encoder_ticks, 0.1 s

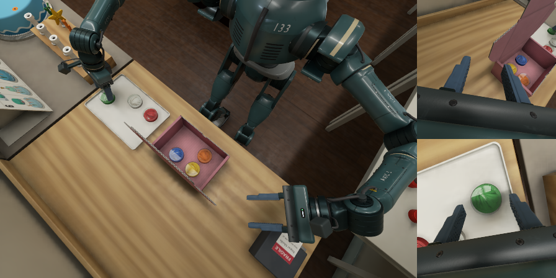R joints 80 64 -76 93 -103 83 -142, 528 -388 53, 25 -5 -97, -18 -98 0, 70. L joints 87 67 -73 89 -55 52 -41, 574 269 224, 52 -72 -47, -81 -59 -1, 50. Torso joints 334. Base. Camera 626 155 698, -27 -16 -95, -59 81 3
2963,2779,1178,3103,875,2995,435,70,3039,2814,1216,3066,1426,2641,1579,50,334,0,0,2048

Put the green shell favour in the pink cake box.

2944,2772,1171,3088,862,2968,432,70,3038,2814,1216,3065,1426,2642,1578,50,334,0,0,2048
